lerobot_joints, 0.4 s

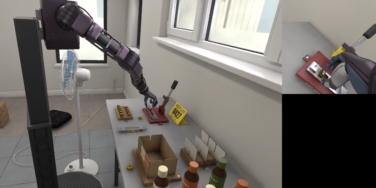R joints 55 20 -105 64 20 -50 101, 545 -105 65, 0 -1 -100, 97 -24 0, 31, tips 13 17 104, 20 61 106, 5 61 105, -9 35 51, -19 34 46. Torso joints 926. Base. Camera -94 -1102 612, 46 81 -37, 88 -47 6
{"j1.pos": 55.0, "j2.pos": 20.3, "j3.pos": -105.4, "j4.pos": 63.6, "j5.pos": 19.7, "j6.pos": -49.6, "j7.pos": 100.6, "grip.pos": 39, "thumb_x.pos": 13.0, "thumb_y.pos": 17.3, "thumb_z.pos": 104.3, "index_x.pos": 20.3, "index_y.pos": 61.2, "index_z.pos": 105.6, "middle_x.pos": 4.7, "middle_y.pos": 61.2, "middle_z.pos": 105.3, "ring_x.pos": -8.6, "ring_y.pos": 34.9, "ring_z.pos": 50.9, "little_x.pos": -18.6, "little_y.pos": 34.0, "little_z.pos": 46.1, "t1.pos": 926.1, "forward.pos": 0.0, "left.pos": 0.0, "turn_left.pos": 0.0}

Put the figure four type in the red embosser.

{"j1.pos": 52.7, "j2.pos": 28.6, "j3.pos": -107.1, "j4.pos": 86.0, "j5.pos": 11.2, "j6.pos": -63.0, "j7.pos": 109.6, "grip.pos": 38, "thumb_x.pos": 13.1, "thumb_y.pos": 17.7, "thumb_z.pos": 104.3, "index_x.pos": 20.2, "index_y.pos": 60.9, "index_z.pos": 105.6, "middle_x.pos": 5.7, "middle_y.pos": 61.3, "middle_z.pos": 105.3, "ring_x.pos": -8.6, "ring_y.pos": 33.6, "ring_z.pos": 55.1, "little_x.pos": -17.8, "little_y.pos": 32.9, "little_z.pos": 49.7, "t1.pos": 925.6, "forward.pos": -0.1, "left.pos": 0.0, "turn_left.pos": 0.0}
